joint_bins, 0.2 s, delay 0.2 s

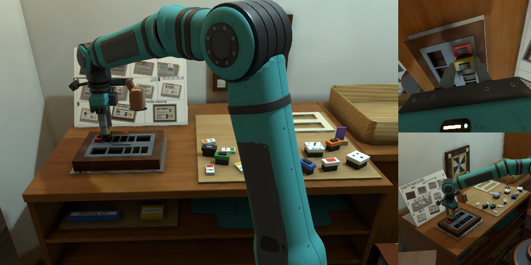R joints -51 12 95 0 72 132, 512 551 864, 0 0 -100, 99 15 0, 44. Camera -379 145 1318, 88 11 -46, 12 -99 -1

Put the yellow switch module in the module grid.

128 129 130 128 125 128 79
